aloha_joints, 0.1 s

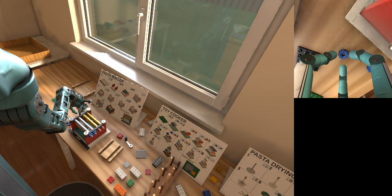R joints -69 26 67 -31 -66 -129, 304 445 38, 1 0 -100, -92 -40 -1, 32, tips 0 -24 152, 21 12 152, -21 12 152. Torso joints 654. Base. Camera 161 -458 918, 49 58 -64, 81 -57 10
[-1.209, 0.459, 1.172, -0.535, -1.158, -2.244, 0.22, 0.000, -0.024, 0.152, 0.021, 0.012, 0.152, -0.021, 0.012, 0.152, 0.654, 0.000, 0.000, 0.000]

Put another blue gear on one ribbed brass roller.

[-1.207, 0.465, 1.096, -0.546, -1.096, -2.209, 0.22, 0.000, -0.024, 0.152, 0.021, 0.012, 0.152, -0.022, 0.012, 0.152, 0.654, 0.000, 0.000, 0.000]
